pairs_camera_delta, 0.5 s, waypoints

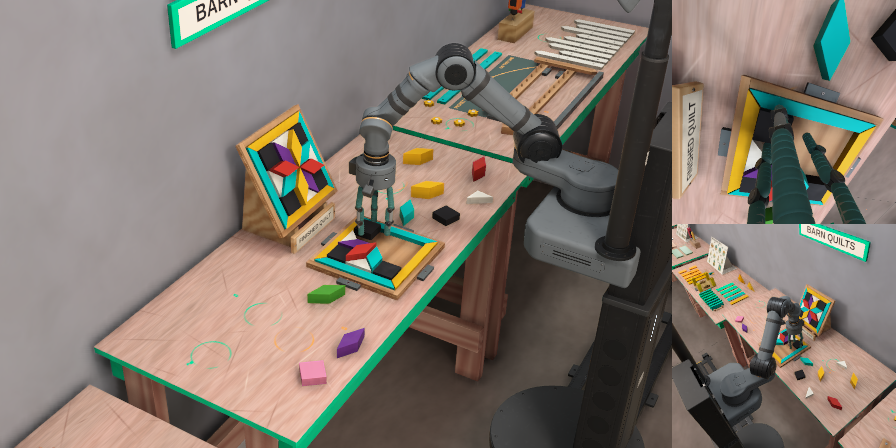R 100 5 2400, 0 84 55, 88 -26 40, 62. Base. Camera 1377, 0 -83 -55

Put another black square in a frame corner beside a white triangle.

position x=+0 y=+3 z=+3 grip=-6
